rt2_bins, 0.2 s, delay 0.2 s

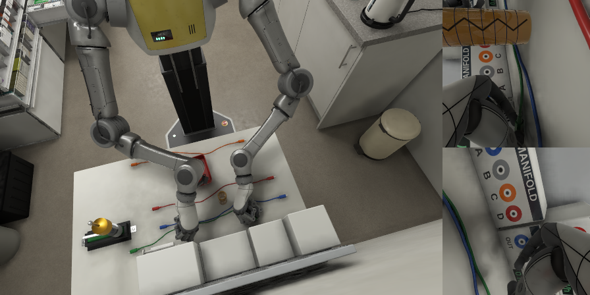R 716 -154 925, 15 -58 -80, 98 18 5, 9, tips 17 32 122, 18 69 124, 7 47 80, -11 44 72. L 741 122 888, 67 46 -59, -60 80 -5, 1, tips 17 -37 122, 20 -60 123, 7 -49 69, -11 -46 61. Base. Camera 870 0 1811, -44 7 -90, 25 97 -5

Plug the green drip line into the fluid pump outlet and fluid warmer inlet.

0 128 128 128 128 128 128 232 128 128 128 128 128 128 128 128 128 128 128 128 128 128 132 128 128 128 255 128 132 130 127 124 130 128 128 128 128 127 128 128 128 128
